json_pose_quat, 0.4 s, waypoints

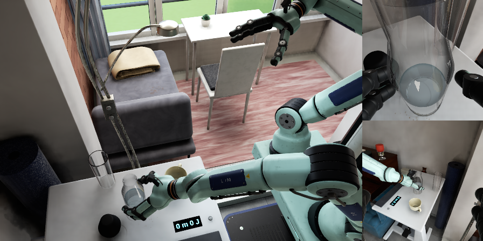R 262 -301 472, 85 36 -38, 39 -92 -1, 152, tips 0 -92 177, 15 90 178, -15 90 178. L 732 -65 89, 69 -37 -62, -47 -88 0, 92, tips 0 61 177, 15 -54 178, -15 -54 178. Camera 687 423 1000, -16 -65 -74, -97 24 0
{"right": {"position": [0.262, -0.301, 0.472], "rotation": [0.113, -0.814, -0.162, -0.547], "gripper": 0.152, "thumb": [0.000, -0.092, 0.177], "index": [0.015, 0.090, 0.178], "middle": [-0.015, 0.090, 0.178]}, "left": {"position": [0.732, -0.065, 0.089], "rotation": [0.107, 0.873, -0.216, 0.424], "gripper": 0.092, "thumb": [0.000, 0.061, 0.177], "index": [0.015, -0.054, 0.178], "middle": [-0.015, -0.054, 0.178]}}

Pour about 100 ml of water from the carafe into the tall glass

{"left": {"position": [0.735, -0.067, 0.087], "rotation": [0.108, 0.872, -0.216, 0.425], "gripper": 0.079, "thumb": [0.000, 0.054, 0.177], "index": [0.015, -0.046, 0.178], "middle": [-0.015, -0.046, 0.178]}}
